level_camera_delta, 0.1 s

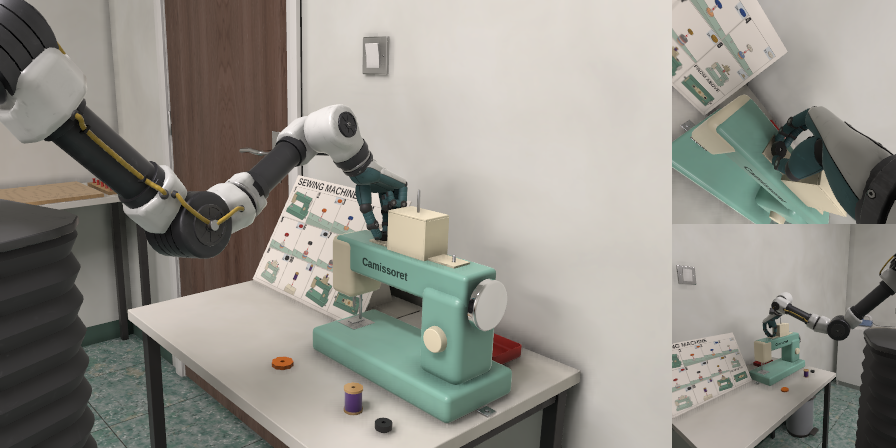R 90 302 1153, 18 97 -16, 67 0 74, 20, tips 15 28 124, 24 63 126, 6 63 125, -9 40 59, -21 39 53. Base. Camera 559, 0 24 97, 100 -1 0

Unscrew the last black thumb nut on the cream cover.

R500499500500492500485t502521493i497487496m500489496r500501499l500501499 B500500500
